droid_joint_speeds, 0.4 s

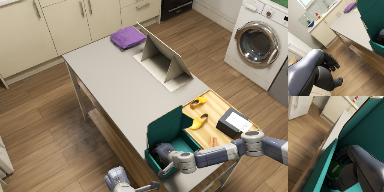R joints 2 47 -78 73 2 -73 77, 542 59 23, 14 0 -99, 99 -2 14, 57, tips 15 10 124, 21 83 126, 4 82 125, -13 83 122, -28 85 109. L joints 82 81 -94 111 62 -45 25, 499 297 191, 17 -4 -98, -96 20 -17, 24, tips 15 -27 124, 21 -67 126, 4 -66 125, -12 -67 122, -27 -69 109. Torso joints 603. Base. Camera 162 429 1111, 53 -38 -76, -59 -81 0

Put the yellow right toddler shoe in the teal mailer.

[0.42, 0.10, -0.02, 0.95, 0.17, -0.68, -0.22, 0.30, -0.001, -0.013, 0.000, 0.000, 0.013, 0.000, 0.000, 0.013, 0.000, 0.000, 0.009, 0.000, 0.000, 0.011, 0.000, 0.00, 0.00, 0.00, 0.00, -0.01, 0.00, 0.01, 0.75, 0.000, 0.000, 0.000, 0.000, 0.000, 0.000, 0.000, 0.000, 0.000, 0.000, 0.000, 0.000, 0.000, 0.000, 0.000, 0.001, 0.000, 0.000, 0.000]
